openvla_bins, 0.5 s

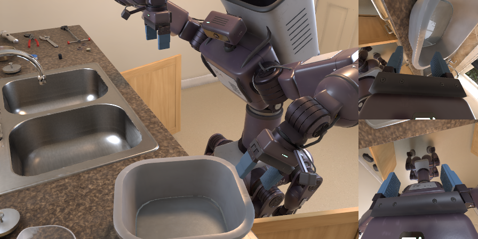R -73 -266 1154, 0 85 53, -44 -48 76, 94. L 170 126 772, -54 75 39, -83 -40 -38, 64. Camera 671, 0 -85 -53

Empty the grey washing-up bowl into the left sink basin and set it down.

128 128 128 128 128 128 255 102 162 148 128 128 128 174
